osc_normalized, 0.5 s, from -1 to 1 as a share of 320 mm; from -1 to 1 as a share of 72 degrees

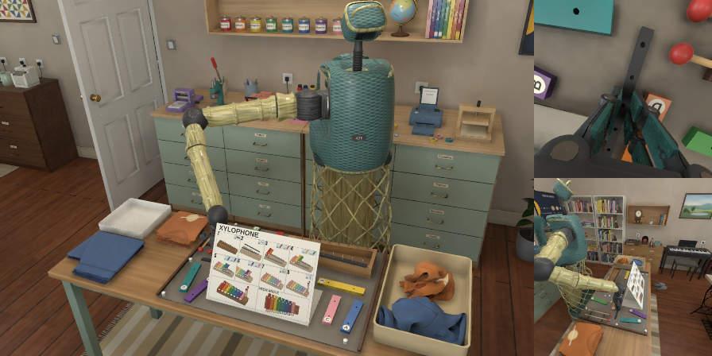R 522 -612 29, 0 -1 -100, -95 33 0, 14. Base. Camera 2045 -274 1266, -87 -7 -48, -6 100 -5

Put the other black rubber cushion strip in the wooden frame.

[-0.002, -0.004, -0.003, 0.000, 0.000, 0.000, 1.00, 0.000, 0.000, 0.000]
